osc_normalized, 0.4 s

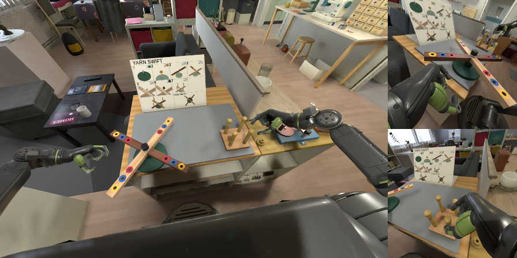R 401 -345 165, -2 66 -75, 100 5 2, 27, tips 15 18 124, 16 76 126, 6 44 74, -10 40 66, -21 39 60. L 375 352 77, -43 -64 -64, -83 56 0, 29, tips 16 -16 107, 16 -77 107, 6 -43 74, -10 -40 66, -21 -39 59. Head -9 53. Camera 94 -12 624, 59 -9 -80, -15 -99 0

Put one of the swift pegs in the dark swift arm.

[-0.005, -0.065, -0.177, 0.077, 0.031, -0.071, 0.43, 0.000, 0.000, 0.000, 0.000, 0.000, 0.000, 0.000, 0.000, 0.000, 0.000, 0.000, 0.000, 0.000, 0.000, 0.000, -0.001, -0.004, 0.002, 0.000, 0.000, 0.000, 0.39, 0.000, 0.000, 0.000, 0.000, 0.000, 0.000, 0.000, 0.000, 0.000, 0.000, 0.000, 0.000, 0.000, 0.000, 0.000, 0.000, 0.000]
